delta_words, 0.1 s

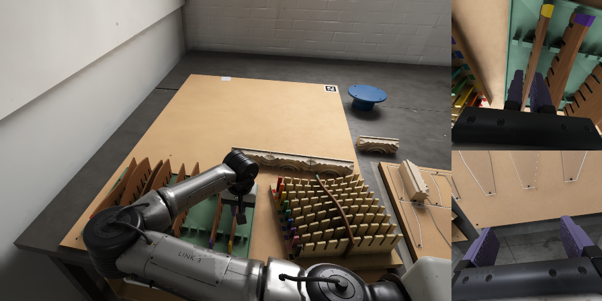R 803 536 358, 0 100 0, 98 0 -20, 94. L 34 636 485, 0 100 -1, -98 0 18, 15. Camera 756, 0 64 77, 100 1 0

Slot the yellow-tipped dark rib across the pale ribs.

R right 1 tipaway 0 L left 10 down 4 near 2 tipaway 1
